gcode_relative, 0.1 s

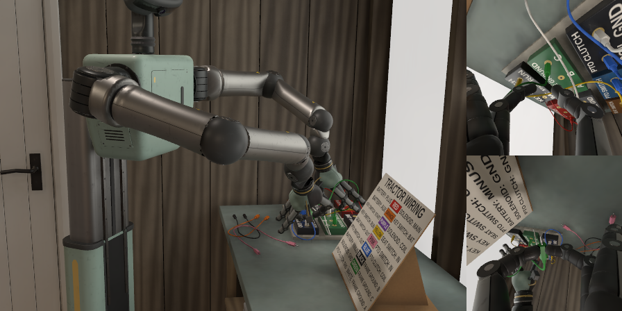R 489 199 148, 1 64 -77, -91 -32 -27, 6, tips 0 -15 129, 23 94 137, 0 9 132, -23 92 138. L 506 474 114, 21 32 -92, -93 36 -9, 22, tips 0 20 145, 23 -101 130, 0 -19 147, -23 -101 131. Base. Camera 824 -1216 606, -37 91 -19, 92 38 1

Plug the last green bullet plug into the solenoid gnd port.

T1 G91 G1 X-0.4 Y0.2 Z0.2 A0.0 B0.0 C0.0 S2.0
T2 G91 G1 X0.0 Y0.0 Z0.0 A0.0 B0.0 C0.0 S21.3
